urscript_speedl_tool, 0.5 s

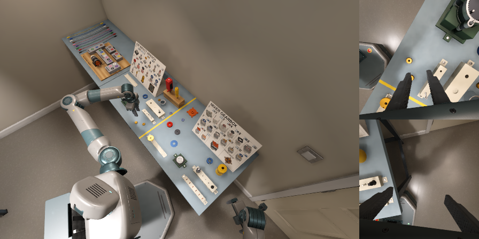R 283 1010 -19, 0 100 0, 34 0 -94, 128. L -334 1058 660, -1 100 0, 16 0 99, 38. Base. Camera 1173, -1 87 49, 100 1 0

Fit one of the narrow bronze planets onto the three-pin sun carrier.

speedl(in_tool([0.000, 0.000, 0.000, 0.00, 0.00, 0.00]), a=5) # right
rq_move(0) # right
speedl(in_tool([0.033, -0.048, 0.117, 0.00, 0.01, 0.02]), a=5) # left
rq_move(180) # left
set_base([0.000, 0.000, 0.000])
